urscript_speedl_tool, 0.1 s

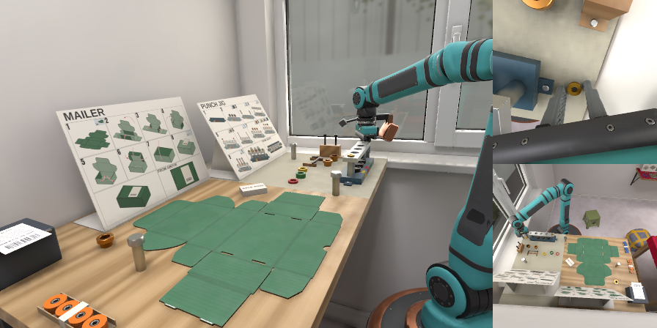R 444 317 1151, 0 100 0, 7 0 100, 28. Camera 331, -2 27 96, 100 7 0

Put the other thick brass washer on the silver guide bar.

speedl(in_tool([0.000, 0.000, 0.000, 0.00, 0.00, 0.00]), a=5)
rq_move(254)
